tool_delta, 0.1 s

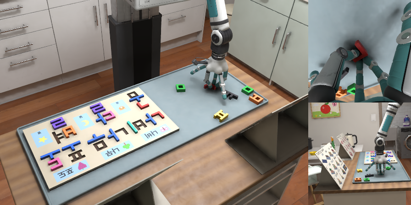R 289 870 1168, 0 100 0, 83 0 55, 16, tips 0 -15 147, 112 -37 129, 10 13 147, -9 13 147, -113 -37 129. Base. Camera 1698, 1 65 76, 100 -1 0

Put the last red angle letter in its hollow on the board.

R500500502500500500491t500505500i500500500m497496500r503496500l500500500 B500500500
